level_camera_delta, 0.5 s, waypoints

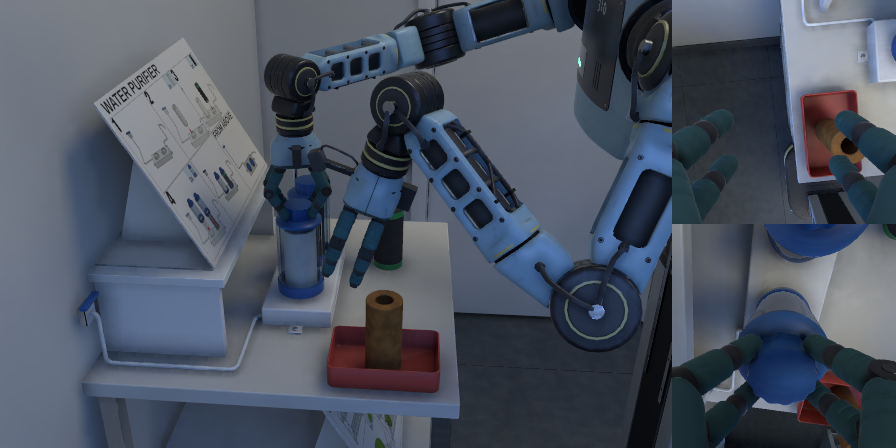R -70 520 1096, 1 100 -1, 100 -1 9, 27, tips 19 -22 129, 19 21 130, -19 21 130, -19 -24 130. L 12 460 823, -31 95 7, 21 0 98, 70, tips 19 43 131, 19 -43 131, -19 -43 131, -19 43 131. Base. Camera 1496, -1 45 89, 100 1 0

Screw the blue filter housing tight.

R499499498500644499485t499518493i500472486m500471486r500532484 L500500500500500500501t500500500i500500500m500499500r500501500
